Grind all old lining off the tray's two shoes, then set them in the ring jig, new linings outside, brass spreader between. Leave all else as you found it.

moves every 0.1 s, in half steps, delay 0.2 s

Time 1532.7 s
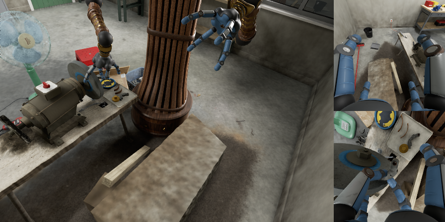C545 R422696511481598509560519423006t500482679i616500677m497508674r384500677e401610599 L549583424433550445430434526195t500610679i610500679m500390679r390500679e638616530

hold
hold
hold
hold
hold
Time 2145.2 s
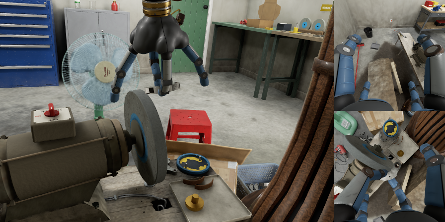C523 R507552401508597524524521405010t500481679i615500677m499511675r384500677e525486482 L572466263414550490455434560195t500610679i610500679m500390679r390500679e704499303

R536560459523522513500e507534429
R518530480512510506500e500510471
R503506493502502502500
hold
hold
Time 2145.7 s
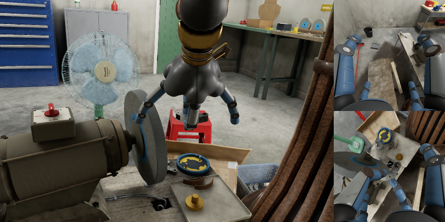C523 R518565393503591541504541409010t500481679i615500677m499511675r384500677e526494465 L571466262414550490455434560195t500610679i610500679m500390679r390500679e704499303

hold
hold
R501500496m501487492
hold
hold
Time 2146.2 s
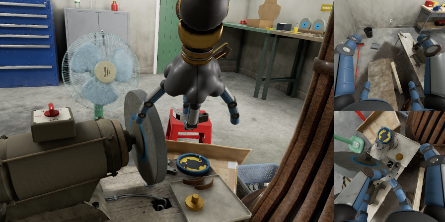C523 R518565393503591541504541409010t500481679i615500677m499511675r384500677e526494465 L572466262414550490455434560195t500610679i610500679m500390679r390500679e704499303

R499502496
hold
hold
hold
hold
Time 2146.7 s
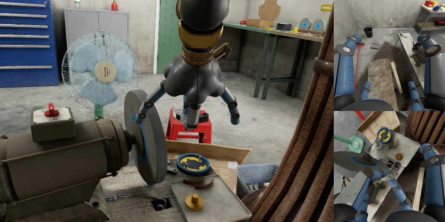C523 R518565393503591541504541409010t500481679i615500677m498511675r384500677e526494465 L572466262414550490455434560195t500610679i610500679m500390679r390500679e704499303

hold
hold
R489518513502500498500
R478534530
R475538536502500498500
